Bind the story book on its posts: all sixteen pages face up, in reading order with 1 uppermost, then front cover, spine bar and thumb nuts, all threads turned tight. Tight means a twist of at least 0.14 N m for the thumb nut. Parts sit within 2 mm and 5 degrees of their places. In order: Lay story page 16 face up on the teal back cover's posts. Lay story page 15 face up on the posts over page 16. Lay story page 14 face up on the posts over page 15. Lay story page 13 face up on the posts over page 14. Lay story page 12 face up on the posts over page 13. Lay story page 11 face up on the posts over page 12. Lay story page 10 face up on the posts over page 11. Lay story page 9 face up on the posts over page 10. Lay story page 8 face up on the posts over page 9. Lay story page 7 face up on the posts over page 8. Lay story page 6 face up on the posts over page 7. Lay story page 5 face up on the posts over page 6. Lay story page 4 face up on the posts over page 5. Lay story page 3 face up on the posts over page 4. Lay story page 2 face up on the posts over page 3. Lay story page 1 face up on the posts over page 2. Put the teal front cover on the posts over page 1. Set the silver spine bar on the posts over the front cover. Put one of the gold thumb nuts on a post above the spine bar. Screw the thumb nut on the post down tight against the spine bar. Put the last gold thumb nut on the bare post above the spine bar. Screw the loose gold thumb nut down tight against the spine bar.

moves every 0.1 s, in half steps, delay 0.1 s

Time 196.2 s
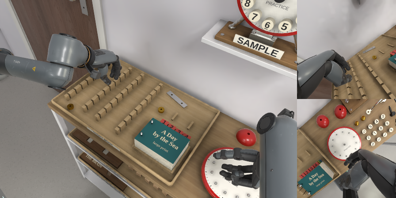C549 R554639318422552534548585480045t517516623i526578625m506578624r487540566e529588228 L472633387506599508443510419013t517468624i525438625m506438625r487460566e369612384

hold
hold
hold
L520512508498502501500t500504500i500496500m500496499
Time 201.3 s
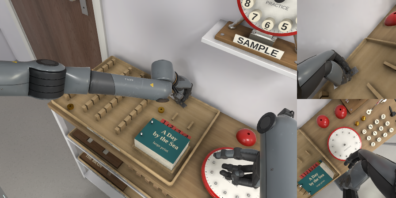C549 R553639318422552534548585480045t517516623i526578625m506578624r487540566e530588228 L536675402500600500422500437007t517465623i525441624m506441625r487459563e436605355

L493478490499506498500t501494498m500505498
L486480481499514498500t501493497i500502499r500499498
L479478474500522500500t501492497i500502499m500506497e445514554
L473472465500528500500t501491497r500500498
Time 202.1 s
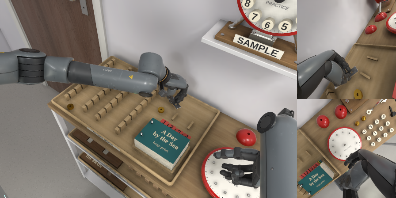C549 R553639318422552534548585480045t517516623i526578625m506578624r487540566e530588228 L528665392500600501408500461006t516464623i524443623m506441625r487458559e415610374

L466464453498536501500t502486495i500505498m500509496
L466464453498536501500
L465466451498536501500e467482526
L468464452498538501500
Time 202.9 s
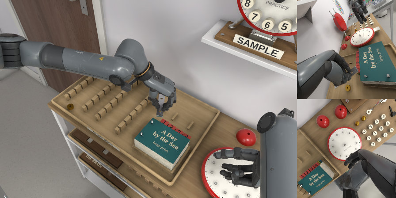C549 R553639318422552534548585480045t517516623i526578625m506578624r487540566e530588228 L512648369500600501402500518006t516464623i524443623m506441625r486458558e398604385

L468464452498536501500
L465466451498536501500
L468476452498536501500
L468492456498534501500
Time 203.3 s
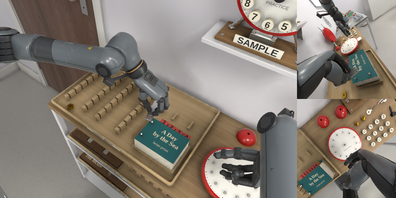C549 R553639318422552534548585480045t517516623i526578625m506578624r487540566e530588228 L504641359500600501410500544006t516464623i524443623m506441625r486458558e395601387

L479522468498524501500
L487550482500514500500
L494550492500506500500
L498534497
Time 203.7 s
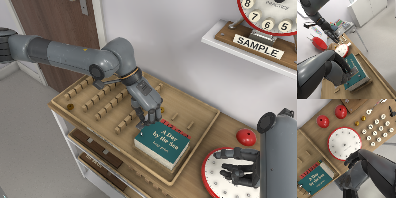C549 R553639318422552534548585480045t517516623i526578625m506578624r487540566e530588228 L500646353500600501418500557006t516464623i524443623m506441625r486458557e394604387

L499520498
L500508500
hold
hold
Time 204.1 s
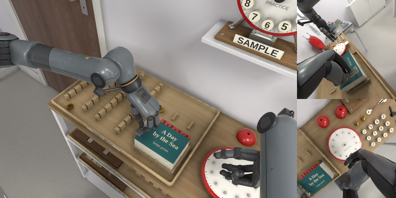C549 R553639318422552534548585480045t517516623i526578625m506578624r487540566e530588228 L500651353500600500418500558006t516464623i524443623m506441625r486458557e394606386

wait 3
L497504500499502498500
L496508498498504497500
L497506500498504497500
L497504500
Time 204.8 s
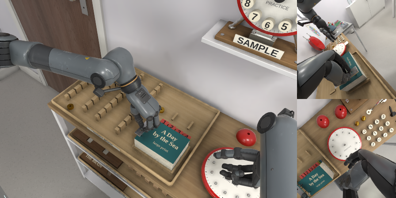C549 R553639318422552534548585480045t517516623i526578625m506578624r487540566e530588228 L499652352501600499419501559006t516464623i524443623m506441625r486458557e393606386

L497504500
L499506498
L500508500
L500508500
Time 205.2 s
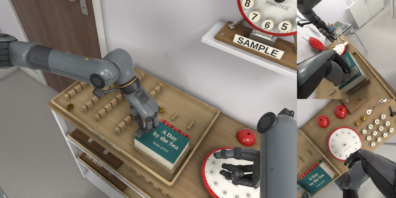C549 R553639318422552534548585480045t517516623i526578625m506578624r487540566e530588228 L499653352502600499420502559006t516464623i524443623m506441625r486458557e393607386

L500506500
L500504500
L500502500
hold
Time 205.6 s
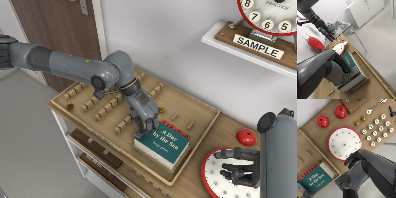C549 R553639318422552534548585480045t517516623i526578625m506578624r487540566e530588228 L499654352502600499420502559006t516464623i524443623m506441625r486458557e393607385

hold
L497506500504498492500
L496510498505498486500
L496510498503498490500e483504500
L499506498
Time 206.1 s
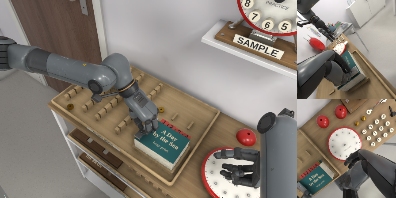C549 R553639318422552534548585480045t517516623i526578625m506578624r487540566e530588228 L499656352508600501419506559006t516464623i524443623m506441625r486458557e389609385

L500504500
hold
hold
hold
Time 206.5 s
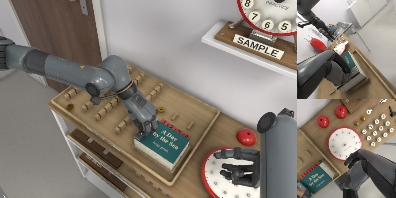C549 R553639318422552534548585480045t517516623i526578625m506578624r487540566e530588228 L499656352508600501419506558006t516464623i524443623m506441625r486458557e389609385

hold
L500500500
L500498500
L502498499502498499500
L502496499502496499500
L502498499502496499500
L500500500
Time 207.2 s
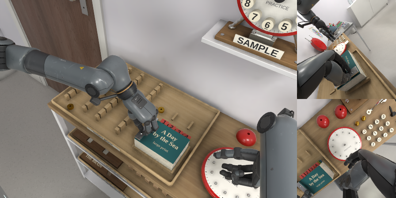C549 R553639318422552534548585480045t517516623i526578625m506578624r487540566e530588228 L499656352509600502418506557006t516464623i524443623m506441625r486458557e389609385

L499502498
L500504500
L500504500
L500504500
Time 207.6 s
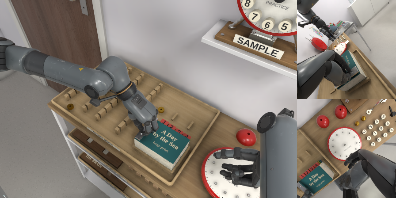C549 R553639318422552534548585480045t517516623i526578625m506578624r487540566e530588228 L499656352509600503418506556006t516464623i524443623m506441625r486458557e389609385

hold
L499502498
hold
L500500500
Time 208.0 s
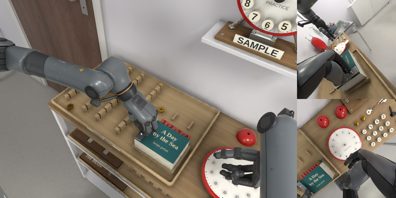C549 R553639318422552534548585480045t517516623i526578625m506578624r487540566e530588228 L499657352509600503418506556006t516464623i524443623m506441625r486458557e389610385

hold
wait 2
L500504500
L500508500r500500499
L499508498t502492497i500500499m500504497r500500501
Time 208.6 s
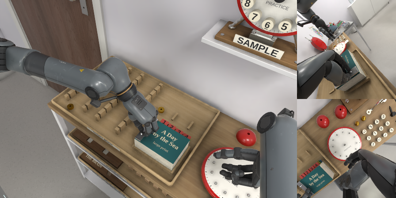C549 R553639318422552534548585480045t517516623i526578625m506578624r487540566e530588228 L499658352509600503418506556006t516464623i524443623m506441625r486458557e389610385

Lt501505500i501491501m500495499r500501505
Lt501514501i501486501m500488499r500503507
Lt501516501i501486501m500488500r500502507
L498502501t501517502i501492501r500501505
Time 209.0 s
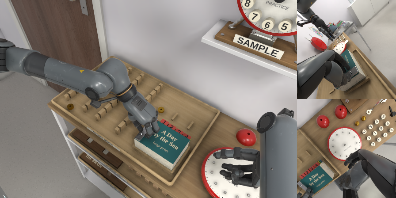C549 R553639318422552534548585480045t517516623i526578625m506578624r487540566e530588228 L499658352509600503418506556026t517473623i526431624m506431624r487460564e389610385

L498498501t500508500
L500494500t500501500
L500488500
L501474502
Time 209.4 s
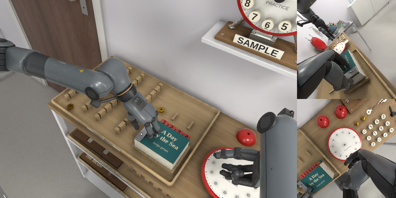C549 R553639318422552534548585480045t517516623i526578625m506578624r487540566e530588228 L499657352509600503418506556036t517480623i526428625m506428624r487460566e389610385

L502462506500496500500
L508468519498486501500
L516482536497478502500
L521496546497470502500
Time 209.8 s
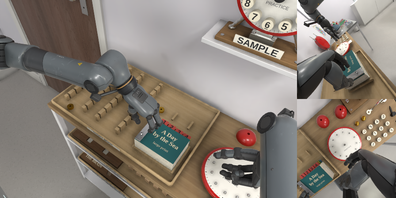C549 R553638318422552534548585480045t517516623i526578625m506578624r487540566e530588228 L501651356508600502413506548035t517479623i526428625m506428624r487460566e390608386

L523506552500466503500
L524512554498464504500
L525510551497464502500
L523510552498466501500
